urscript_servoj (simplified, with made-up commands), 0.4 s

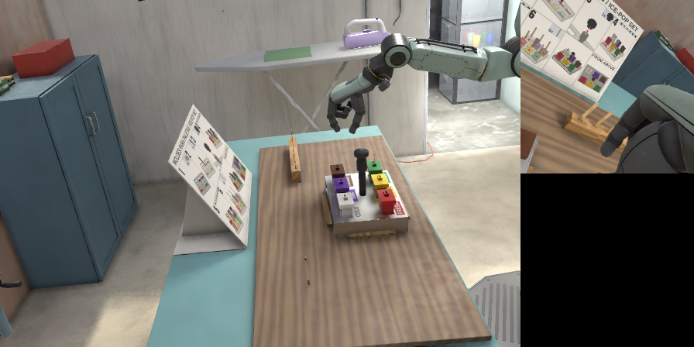R joints -25 3 103 -20 -68 20, 587 170 180, 10 -10 -99, 99 6 10, 12, tips 20 34 149, 21 78 150, 8 52 90, -14 48 80. Torso joints 827. Base. Camera 205 1487 724, 41 -80 -44, -91 -40 -12
servoj([-0.4285, 0.0556, 1.8014, -0.3500, -1.1902, 0.3549])
rq_move(230)
set_thumb([0.020, 0.034, 0.149])
set_index([0.021, 0.078, 0.150])
set_middle([0.008, 0.052, 0.090])
set_ring([-0.014, 0.048, 0.080])
set_torso([0.827])
set_base([0.000, 0.000, 0.0000])

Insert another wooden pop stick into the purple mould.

servoj([-0.3105, 0.1848, 1.5815, -0.3972, -1.0433, 0.1860])
set_thumb([0.020, 0.035, 0.149])
set_base([0.000, 0.000, -0.0001])
